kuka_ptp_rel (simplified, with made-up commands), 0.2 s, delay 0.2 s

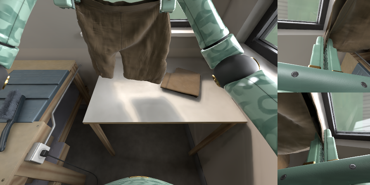R joints 82 5 -38 72 43 -99 -26, 699 -101 518, 90 -1 -44, 44 0 90, 4. L joints 84 30 -44 80 60 -90 -33, 694 251 533, 91 1 -42, -42 2 -91, 4. Torso joints 480. Base. Head 0 48. Camera 107 0 616, 67 0 -74, 0 -100 0

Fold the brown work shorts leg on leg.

R: PTP_REL {A1 -0.07, A2 0.09, A3 0.06, A4 0.24, A5 0.07, A6 -0.16, A7 0.06}
R: GRIP(6.0)
L: PTP_REL {A1 -0.18, A2 0.13, A3 0.02, A4 0.41, A5 -0.06, A6 0.04, A7 0.16}
L: GRIP(0.0)
